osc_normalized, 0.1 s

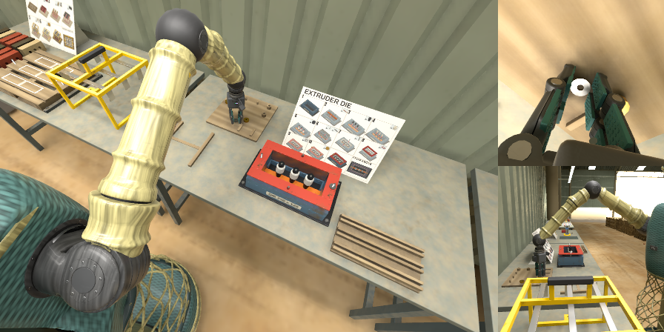R 882 -293 31, 0 0 -100, 34 -94 0, 26. Base. Camera 28 -498 863, 57 8 -82, 21 -98 5

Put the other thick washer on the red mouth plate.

[0.000, 0.000, 0.000, 0.000, 0.000, 0.000, 0.99, 0.000, 0.000, 0.000]
